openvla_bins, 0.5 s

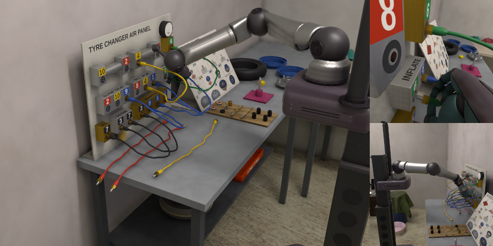R -54 -178 1766, -33 57 75, 58 -50 64, 1, tips 16 35 106, 19 57 107, 7 45 62, -10 43 56, -22 42 51. Base. Camera 1616, 1 -89 -45

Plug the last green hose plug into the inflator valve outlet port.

122 123 128 128 128 128 0 128 128 128 128 128 128 128 128 128 128 128 128 128 128 128 128 128 128
